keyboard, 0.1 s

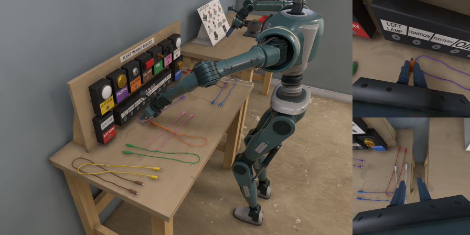R 332 604 1739, -49 86 12, 24 0 97, 28. L -176 816 1122, -59 75 31, 47 1 88, 12. Base. Camera 882, 0 59 81, 100 1 0

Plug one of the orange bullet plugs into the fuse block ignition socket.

L> a3 w1 x12
